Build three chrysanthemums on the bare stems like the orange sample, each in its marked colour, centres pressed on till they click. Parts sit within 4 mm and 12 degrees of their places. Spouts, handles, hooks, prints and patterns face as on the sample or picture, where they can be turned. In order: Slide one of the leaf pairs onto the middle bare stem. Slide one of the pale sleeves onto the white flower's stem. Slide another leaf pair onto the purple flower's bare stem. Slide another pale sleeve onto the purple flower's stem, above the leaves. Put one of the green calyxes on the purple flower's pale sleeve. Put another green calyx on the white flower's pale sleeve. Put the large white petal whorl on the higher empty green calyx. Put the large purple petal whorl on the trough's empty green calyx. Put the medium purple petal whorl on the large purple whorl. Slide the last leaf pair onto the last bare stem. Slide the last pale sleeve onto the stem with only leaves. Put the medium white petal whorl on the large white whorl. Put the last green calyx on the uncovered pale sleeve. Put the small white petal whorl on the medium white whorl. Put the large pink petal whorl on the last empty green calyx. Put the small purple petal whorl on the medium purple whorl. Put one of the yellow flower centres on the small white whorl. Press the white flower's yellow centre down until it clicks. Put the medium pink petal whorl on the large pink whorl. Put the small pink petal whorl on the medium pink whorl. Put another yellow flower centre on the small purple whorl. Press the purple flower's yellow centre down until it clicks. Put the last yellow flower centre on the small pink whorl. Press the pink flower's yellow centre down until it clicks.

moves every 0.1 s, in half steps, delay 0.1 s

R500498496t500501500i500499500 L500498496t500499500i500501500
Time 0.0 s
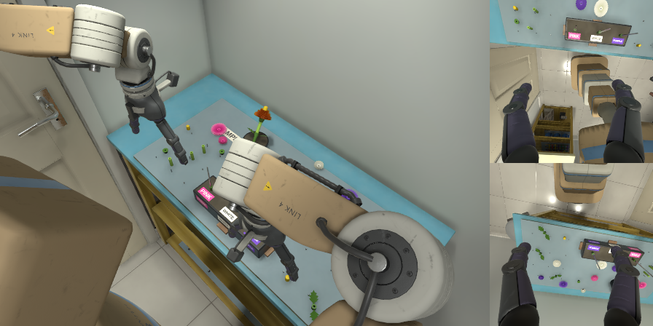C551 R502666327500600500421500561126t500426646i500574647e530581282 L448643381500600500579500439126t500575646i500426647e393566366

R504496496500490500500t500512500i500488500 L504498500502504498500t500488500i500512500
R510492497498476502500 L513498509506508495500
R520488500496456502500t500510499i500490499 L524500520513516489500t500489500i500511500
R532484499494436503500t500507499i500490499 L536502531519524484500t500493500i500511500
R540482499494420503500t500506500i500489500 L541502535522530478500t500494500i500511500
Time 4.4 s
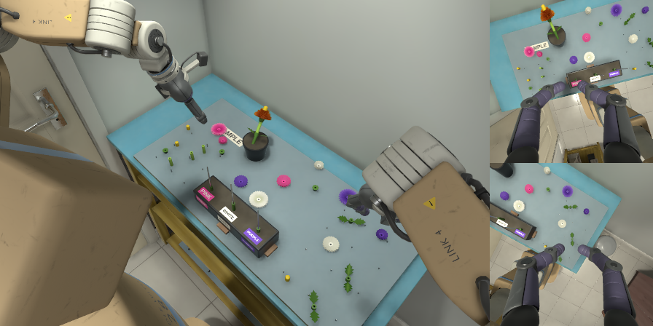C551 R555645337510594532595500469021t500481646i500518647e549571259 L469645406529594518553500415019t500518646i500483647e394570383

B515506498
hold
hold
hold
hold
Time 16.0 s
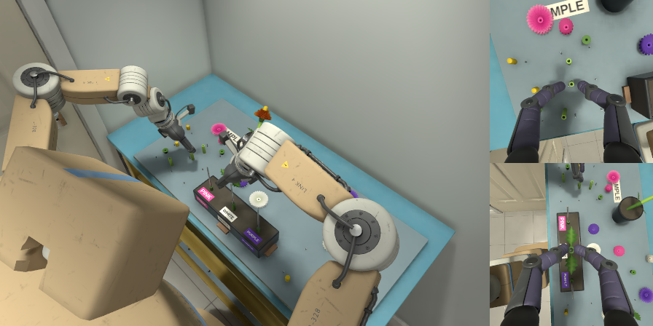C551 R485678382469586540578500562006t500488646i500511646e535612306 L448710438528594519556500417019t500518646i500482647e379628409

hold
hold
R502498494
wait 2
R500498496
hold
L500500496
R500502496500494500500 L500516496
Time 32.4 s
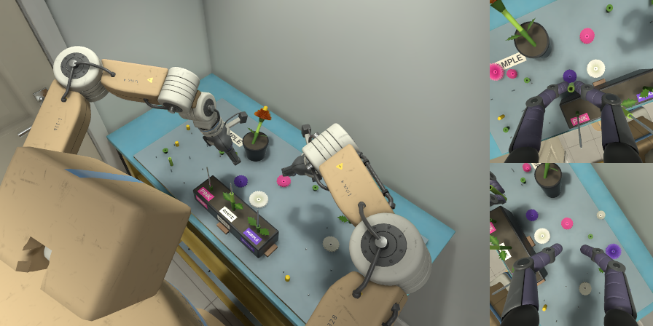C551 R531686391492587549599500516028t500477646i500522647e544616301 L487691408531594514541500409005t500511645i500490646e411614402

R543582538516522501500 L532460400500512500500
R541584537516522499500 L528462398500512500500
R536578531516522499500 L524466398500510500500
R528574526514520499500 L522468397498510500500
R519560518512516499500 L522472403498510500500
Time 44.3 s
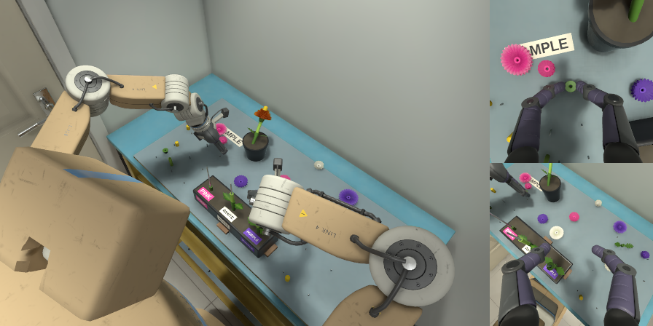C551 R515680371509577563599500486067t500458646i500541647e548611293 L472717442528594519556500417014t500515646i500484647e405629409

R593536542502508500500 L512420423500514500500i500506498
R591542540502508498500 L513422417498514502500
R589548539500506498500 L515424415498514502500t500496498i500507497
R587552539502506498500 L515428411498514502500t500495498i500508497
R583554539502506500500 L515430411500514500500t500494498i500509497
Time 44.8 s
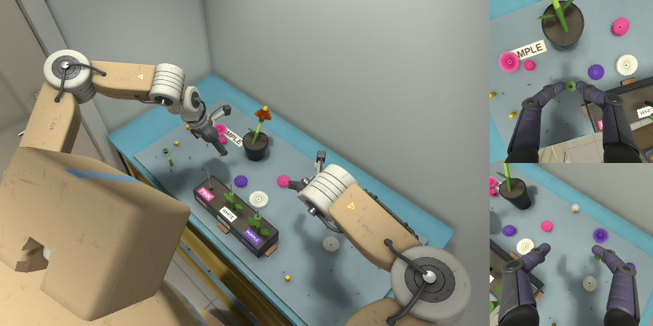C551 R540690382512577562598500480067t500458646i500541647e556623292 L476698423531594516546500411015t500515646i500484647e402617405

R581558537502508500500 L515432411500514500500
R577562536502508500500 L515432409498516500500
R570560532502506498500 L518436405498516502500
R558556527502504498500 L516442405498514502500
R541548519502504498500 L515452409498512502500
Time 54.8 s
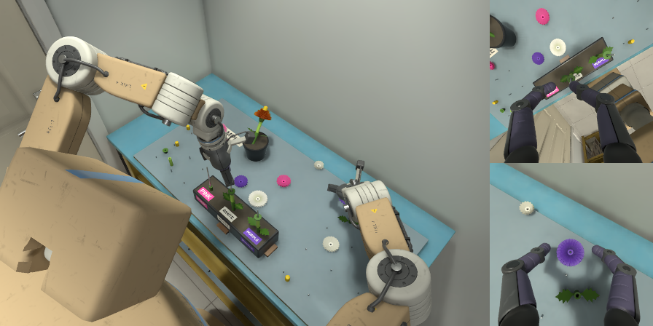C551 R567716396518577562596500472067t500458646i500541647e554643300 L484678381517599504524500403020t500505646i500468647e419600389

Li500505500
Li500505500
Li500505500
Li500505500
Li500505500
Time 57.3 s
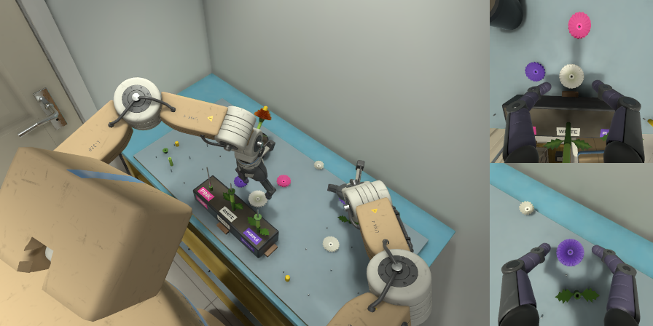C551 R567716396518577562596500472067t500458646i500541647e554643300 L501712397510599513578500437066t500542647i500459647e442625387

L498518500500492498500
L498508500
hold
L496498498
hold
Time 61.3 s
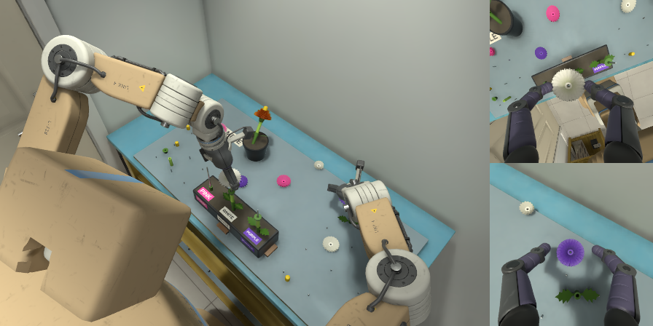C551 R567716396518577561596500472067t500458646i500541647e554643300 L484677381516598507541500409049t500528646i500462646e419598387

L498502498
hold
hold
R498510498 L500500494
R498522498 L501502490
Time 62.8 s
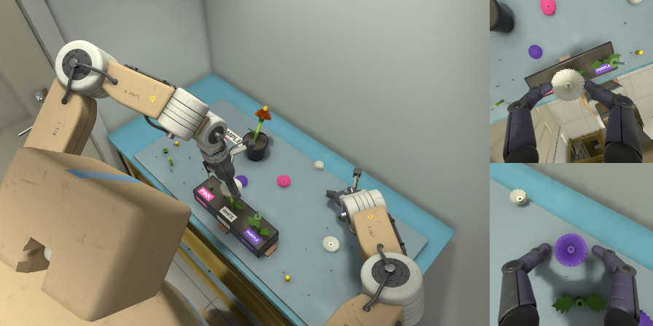C551 R567723396518577562596500472067t500458646i500541647e553648301 L484686380515599507541500409049t500528646i500462646e422602389

L498506498
hold
hold
R498496498502498500500t500505500i500495500 L498498498500498498500t500497499i500504500
Lt500501500i500501500
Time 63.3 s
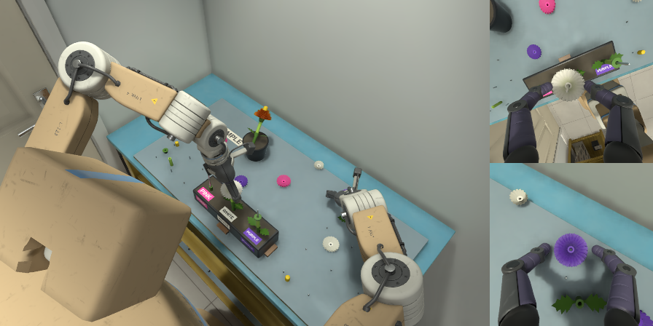C551 R567723396517577562596500473065t500459647i500541647e553648300 L484688380516598508541500409050t500528646i500462646e423603389

R498496498500498500500t500505500i500495500 L498498498500498500500t500502500i500498500
Rt500505500i500495500 L498496500t500504500i500496500
Rt500505500i500495500 L498482500t500516500i500490500
Rt500506500i500495500 L498468504500496500500t500517500i500488500
Rt500502499i500498499 L500464526500486500500i500495500
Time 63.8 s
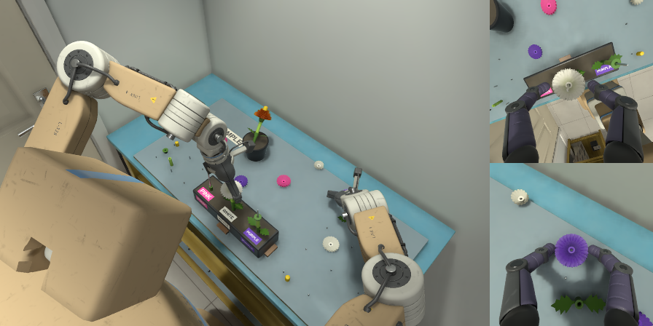C551 R567723396517577562596500474052t500466647i500535647e553648300 L485685381516598508543500410073t500542646i500453647e422602389

Rt500504499i500493499 L504470554500476500500i500501500
R498484498t500506498i500490498 L508492579500468500500
R494468496 L509518591500464500500
R479450488500498500500 L509542589500462500500
R462440479500496500500t500506499 L508560579502462500500
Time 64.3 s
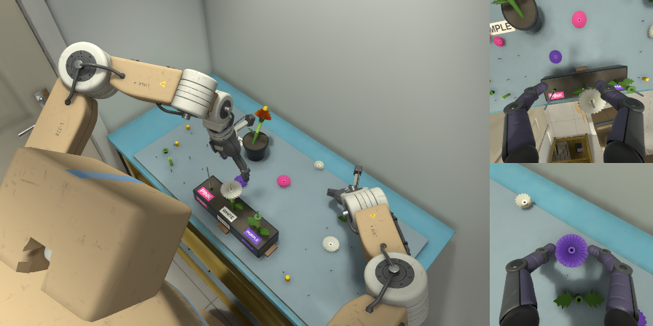C551 R567719396517577562597500474050t500467646i500534647e554646300 L486684398513599510563500423077t500547646i500453647e423603390

R442438471500496500500 L505576563502464498500
R429438464500496500500 L504586548502464498500
R419440461500494500500 L503588534502464498500
R417442459498494500500 L502580520502468500500
R417444459498494500500e492452495 L499566508502476498500
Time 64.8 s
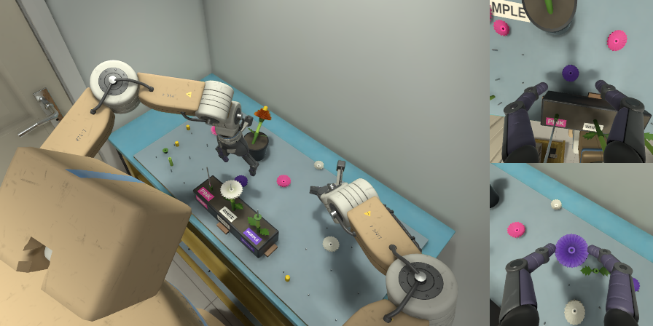C551 R548703386514576563598500478050t500467646i500534647e558632293 L488707413508599514586500449077t500547646i500453647e431620395

R417448459498494502500 L498550502502482498500
R413448459500494502500 L498534500
R415450459500494500500 L498518498500496500500
R413450459498494500500 L498506496
R413452459498494502500 L498500496
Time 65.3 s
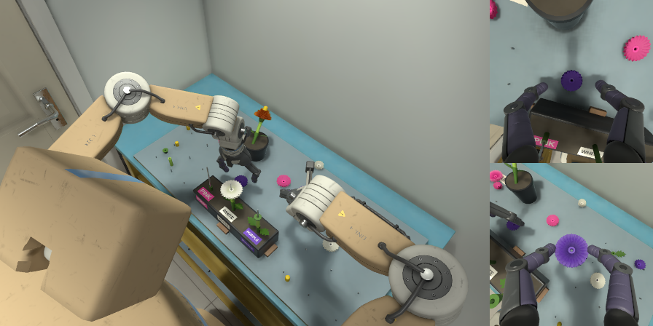C551 R527690376511576564599500484050t500467646i500534647e554621293 L488715413507599515590500456077t500547646i500453647e433625396

R411454459498494502500
R413458459498494500500
R417464461
R429470464500496500500
R442482471500496500500e467472509
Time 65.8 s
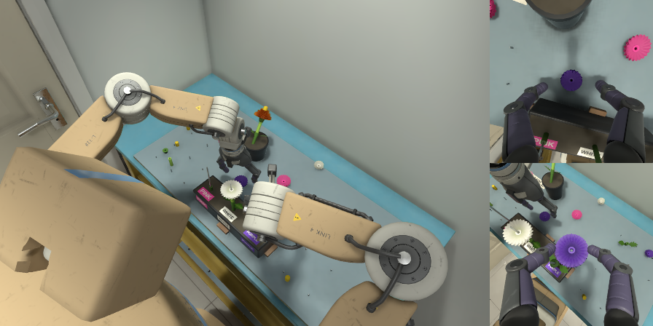C551 R507681366508576564599500488050t500467646i500534647e544609297 L488715413507599515590500456077t500547646i500453647e433625396

R456494476e471480510
R473504486498498500500
R489508493
hold
hold
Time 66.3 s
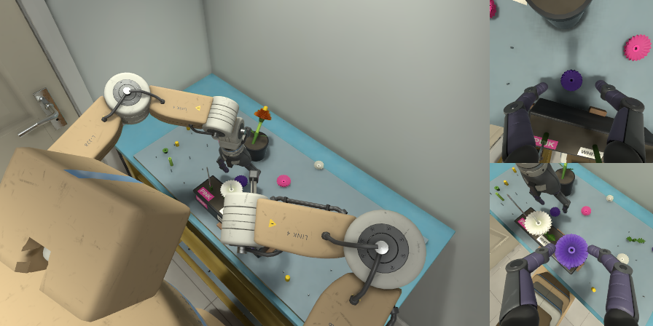C551 R500681363507577564599500490050t500467646i500534647e539607299 L488715413507599515590500456077t500547646i500453647e433626396

hold
R498504498 L498498498t500494500i500506500
R498512500 L498502498t500498500i500502500
R498514500 L498506498t500495500i500507500
R500512498 L498510498t500495500
R500516496 L498516498i500505500
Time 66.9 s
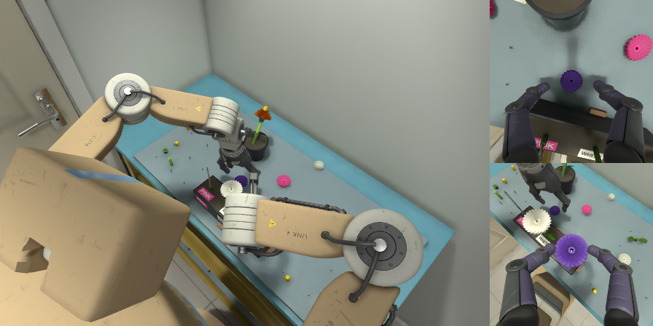C551 R500684364507577564599500490050t500467646i500534647e539609300 L488717413507599515590500456068t500543646i500458647e433626396

R498520498 L498520498t500495500i500505500
R498524498 L500520498t500499500i500502500
R500526498 L498518498t500495499i500508499
R500522496 L498512498t500498500i500503500
R498514498 L498506498t500494500i500508499
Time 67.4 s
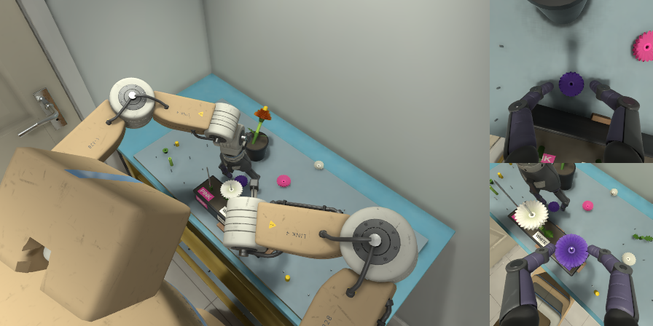C551 R501690364507577564599500490050t500467646i500533646e540613303 L488722413507599515590500456054t500536646i500466646e434630396

Lt500500501i500498500
L498500498t500501500
hold
hold
Rt500505499i500493499 Lt500495500i500504500
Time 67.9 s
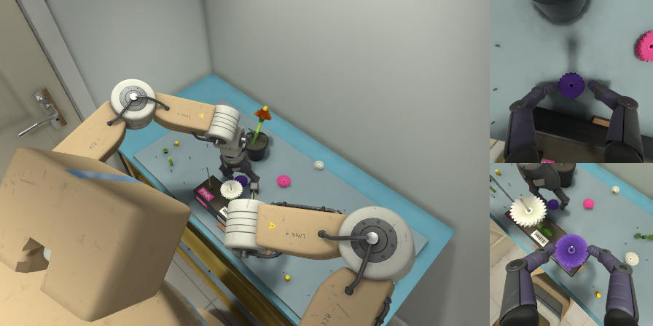C551 R500692364507577564599500490050t500467646i500534646e540614303 L488723413508599515590500456053t500535646i500466646e434630396

R500498498500498500500t500502500i500498500 L498498498500498500500t500495500
Rt500499500i500501500 Lt500495500
R498496496t500497500i500503500 Lt500495500i500504500
R498482496t500495500i500505500 Lt500495500i500504500
R502468496t500492500i500508500 Lt500495500i500504500
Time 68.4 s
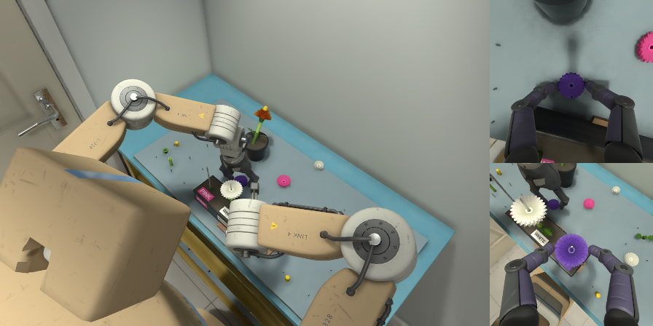C551 R501691364506577564600500491056t500463646i500536647e540613303 L488723413507599515590500457042t500529646i500470646e434630396

R523460488496502502500t500494500i500506500 L498498498t500495500i500504500
R548458478492506501500i500503500 L498496498t500498499
R569460470490508501500 L498484498t500495498i500508498
R581464463488508501500 L500466496
R588468459486510503500 L503446490502510500500t500494499i500509498
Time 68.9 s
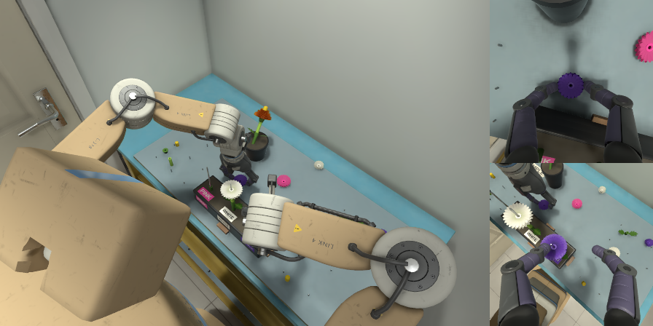C551 R514681358508581558599500486067t500458646i500542647e550609290 L488720413507599515590500457039t500527646i500472646e433629396

R590470459486510503500 L510432481500522500500
R589472461486510503500e538496431 L520422472500530500500
R589474461486510501500e526488432 L533420465500532500500t500495499i500507499
R589474461486510501500e517486435 L540420457500534500500t500497499i500504499
R589476461486510503500e515494443 L540424451500536500500
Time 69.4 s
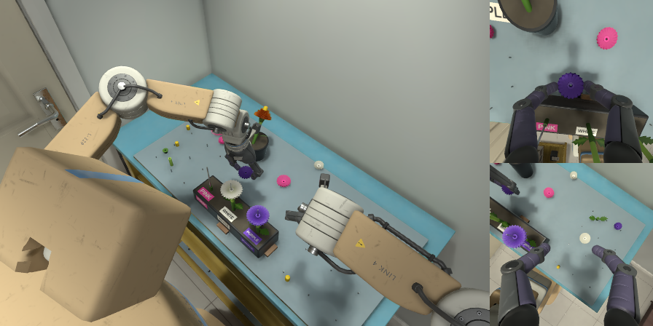C551 R538675348511588547597500478067t500458646i500542647e559607271 L495701406511598513577500436039t500527646i500471646e435617390

R589478461488510503500e512498453 L533430440500536500500i500505499
R587480463488510503500e505490458 L526438432500534500500
R579480466488508501500e498488470 L514444421500534500500
R571480470488508501500e494486479 L505450416498536500500t500496499i500506499
R556484475490508501500e493486489 L495456413498536500500i500507499
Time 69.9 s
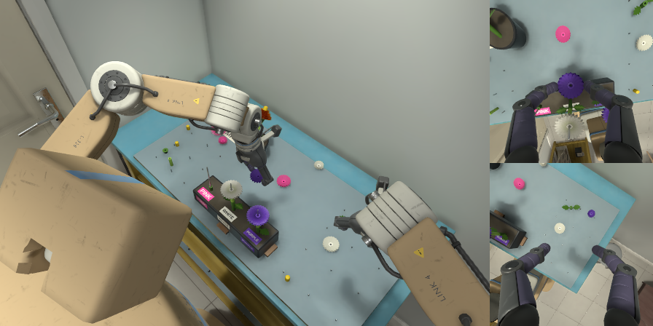C551 R560671339511593536595501470067t500458646i500542647e560604260 L502686387515598510553500415039t500527646i500471646e436607381

R542486481494506502500e495488494 L491462413498534500500t500495499i500508499
R527492488496504500500 L491468417500532500500
R515496491 L492478425500528500500t500494499i500508498
R504496496 L495488439498522500500t500495499i500507498
L496498455498516500500t500497500i500505499
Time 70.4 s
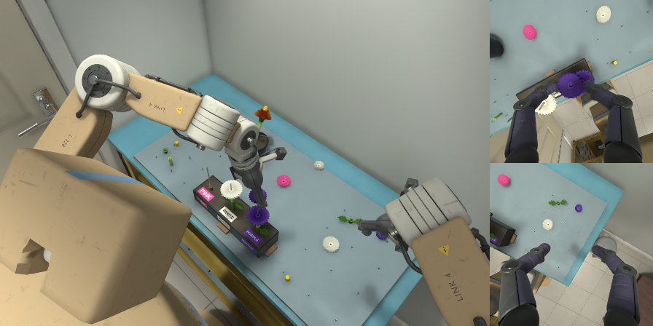C551 R567669335511594533595500467067t500458646i500542647e559603258 L501680369517598506530501405038t500527646i500472646e435601377

L496506476498510500500
L497508492
L496506498t500496499
hold
L496498500500500500500
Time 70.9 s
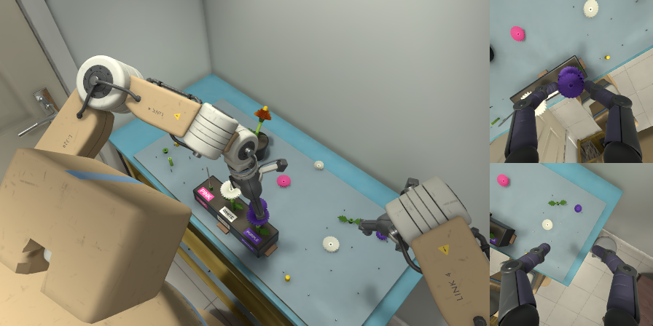C551 R567669336511594533595500467067t500458646i500542647e559603258 L501681364517598504524500403039t500527646i500472646e436601376

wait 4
R496498502 L496498502
hold
hold
hold
L496504498
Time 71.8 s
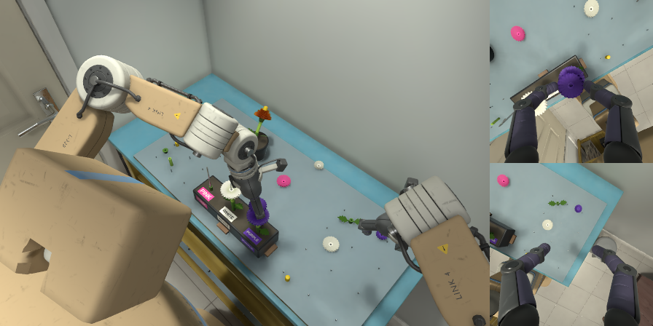C551 R567669336511594533595500467067t500458646i500542647e559603259 L500681365517598504524500403039t500527646i500472646e436601377

L496510498
L496512500
L496510500
L496512500
L498514500
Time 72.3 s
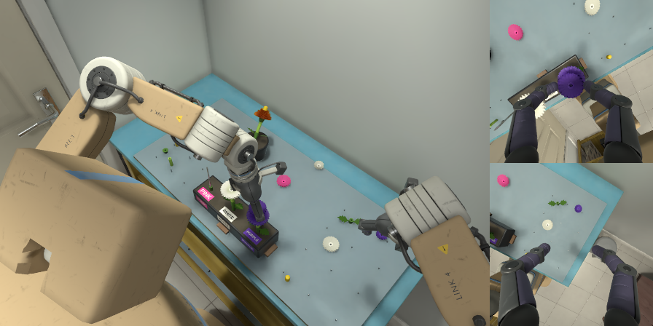C551 R567669336511594533595500467067t500458646i500542647e559603259 L500685364517598504524500403039t500527646i500472646e437603378

L498516500
L496518500
L496514500
L496508500
hold
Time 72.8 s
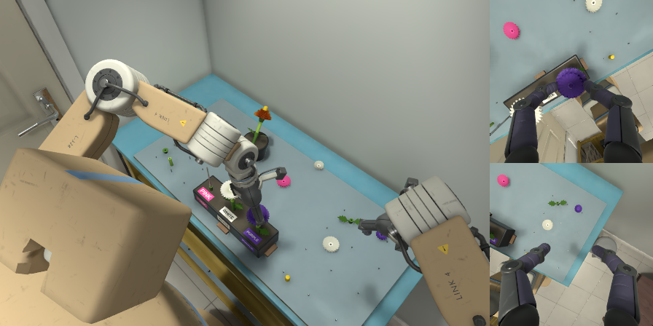C551 R567669336511594533595500467067t500458646i500542647e559603259 L500689364517598504524500403039t500527646i500472646e438605379

L496500500
hold
hold
Lt500497499i500504499
L498498500500498500500t500499500i500501500
Lt500501500i500499500
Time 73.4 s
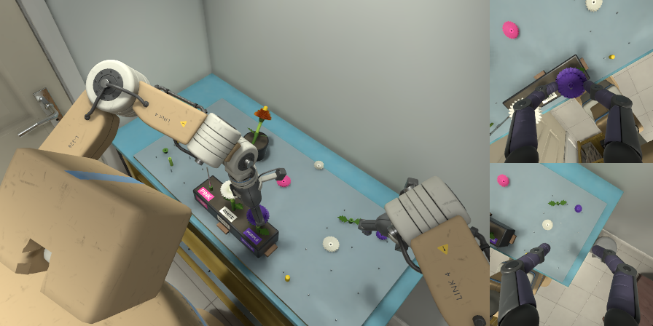C551 R567669336511594533595500467067t500458646i500542647e559603259 L500689364517598504524500403039t500527646i500471646e438605379

L496494500t500503500i500497500
L496482500t500505500i500495500
L494466503500498498500t500509500i500493500
L480458524502496496500t500506500i500496500
L462458549502492496500e450474522
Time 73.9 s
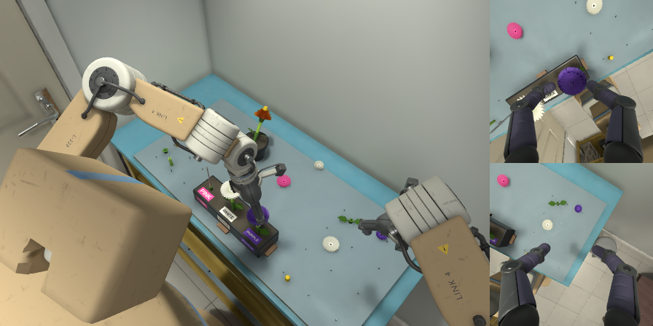C551 R567669336511594533595500467067t500458646i500542647e559603259 L500685365518598505526500403053t500535646i500466647e437604378

L448462570500490494500
L439466583500488494500
L435470587502488494500
L435474589505486492500
L437478587505486492500
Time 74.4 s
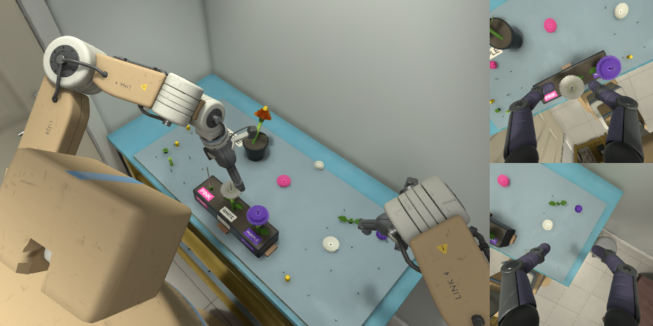C551 R567669336511594533595500467067t500458646i500542647e559603259 L485676388523597509536500407055t500536646i500465647e414599390

L437478589502486494500
L435478589502488494500
L437480587504488494500
L439482581504488494500
L448486570504490494500
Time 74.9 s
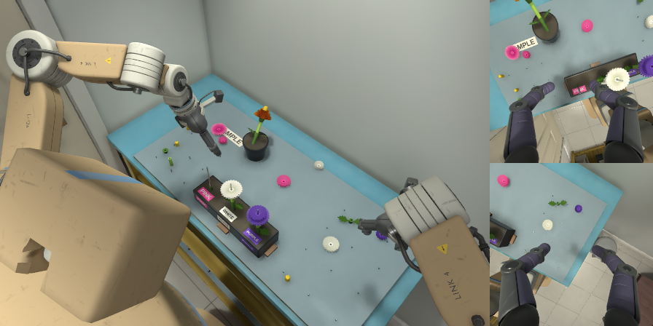C551 R567669336511594533595500467067t500458646i500542647e559603258 L470671408527595514546500411055t500536646i500465647e398600396

L457488559504492496500e461504505
L468490544502494498500
L480492526502494498500
L487494515
hold
